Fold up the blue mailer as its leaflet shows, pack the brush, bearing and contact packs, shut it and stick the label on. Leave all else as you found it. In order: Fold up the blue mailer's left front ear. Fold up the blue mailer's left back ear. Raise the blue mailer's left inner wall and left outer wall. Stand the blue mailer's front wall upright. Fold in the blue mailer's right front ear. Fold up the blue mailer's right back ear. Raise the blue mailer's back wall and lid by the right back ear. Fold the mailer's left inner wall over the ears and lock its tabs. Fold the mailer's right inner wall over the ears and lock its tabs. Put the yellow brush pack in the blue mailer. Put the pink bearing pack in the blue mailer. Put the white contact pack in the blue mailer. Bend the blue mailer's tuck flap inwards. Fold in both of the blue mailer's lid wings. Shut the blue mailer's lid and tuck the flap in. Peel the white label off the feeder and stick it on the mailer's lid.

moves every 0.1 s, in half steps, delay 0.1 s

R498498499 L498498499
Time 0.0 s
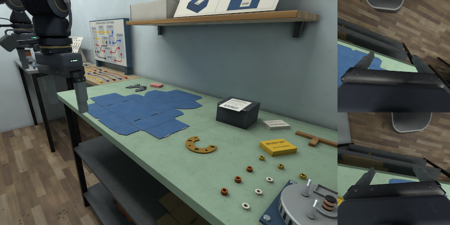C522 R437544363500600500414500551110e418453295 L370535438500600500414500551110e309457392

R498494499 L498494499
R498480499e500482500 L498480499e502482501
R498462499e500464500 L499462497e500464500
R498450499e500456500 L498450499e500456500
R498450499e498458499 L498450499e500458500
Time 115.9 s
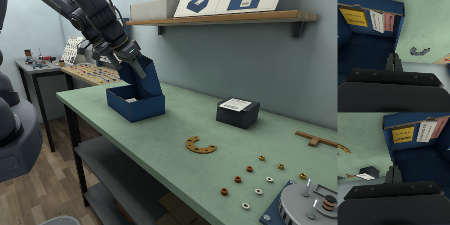C522 R476539427546582533444498583002e436442348 L444538469545582535436502577002e357442452

R483522486515504479500 L482522488515496479500
R486522488514502480500 L483522489515498481500
R488522489514502480500 L487522491515498481500
R490520490514502483500 L488520492512498482500
R492512494510502490500 L493512493506498487500
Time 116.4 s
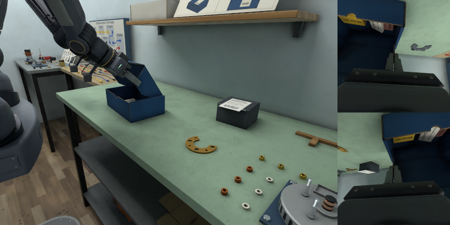C522 R472544424561566544444497583002e433442352 L441544466559566547436503577002e360442448

R497504498
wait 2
L498500499500498500540
L498500499500498500540
L498500499497498501540
L498500499497500501540
L498500499500500500540
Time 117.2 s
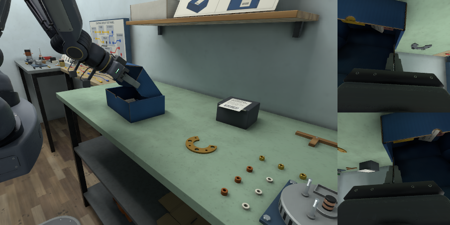C522 R471545424563563545444496583002e435443354 L440545465561563548436504577002e363443450

L498498499500498500540
L498498499500498500540
L498498499500500500531
hold
hold
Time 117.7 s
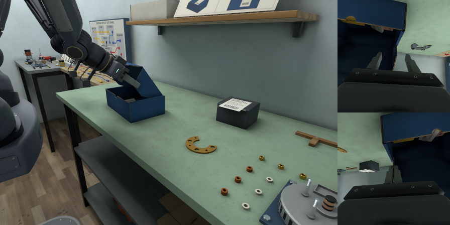C522 R471545424563563545444496583002e435443354 L440545465561563548436504576073e363443450

L488490492
L469472481501502503500
L459464479500508510500
L462472491500514517500
L466480501500516522500
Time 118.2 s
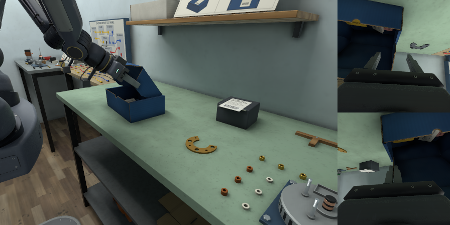C522 R471545424563563545444496583002e435443355 L435541463560565547438502578075e355440447

L466484504500518522500
L470486501500518522500
L472486502500516522500
L476488503501516520500
L475490505501516520500
